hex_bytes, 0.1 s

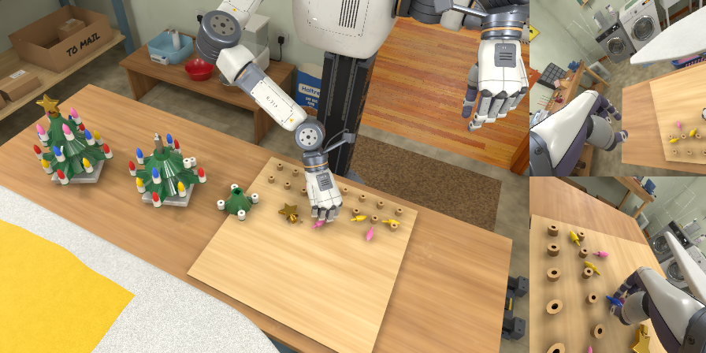R 160 820 603, 0 100 0, 35 0 -94, 3, tips 15 34 124, 16 60 125, 6 43 74, -10 40 66, -21 39 59. L 377 459 557, 0 100 0, 8 0 100, 11, tips 15 -29 124, 15 -66 125, 6 -44 74, -10 -40 66, -21 -39 60. Base. Camera 843, 0 74 67, 100 0 0

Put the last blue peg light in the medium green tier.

8007FE7E0800800800FFF800800800800800800800800800800800800800800800800800800800800800E19800800800800800800800800800800800800800800800800800800
